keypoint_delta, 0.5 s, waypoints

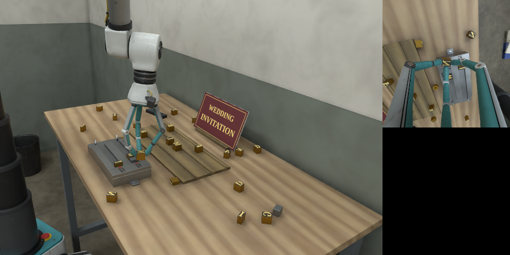R -133 434 816, -8 99 -6, -98 -7 16, 16, tips 0 -18 199, 14 11 199, -7 4 197. Base. Camera 529, 1 40 92, 100 -3 0

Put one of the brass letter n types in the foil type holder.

R425516532474499500502498485t500507498i493489497m500500500 B500500500
